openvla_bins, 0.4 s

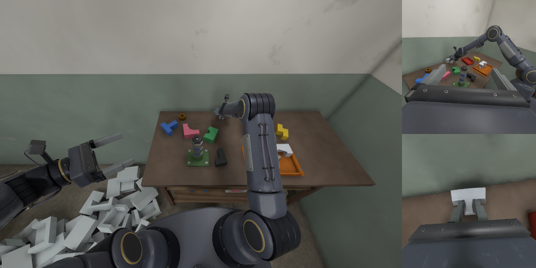R 142 -141 966, 4 -8 100, 100 5 -3, 27. L -230 42 421, 80 -38 47, 60 55 -58, 110. Camera 699, 0 -63 -77

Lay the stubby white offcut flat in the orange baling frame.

131 125 116 128 124 123 56 128 128 128 128 128 128 255
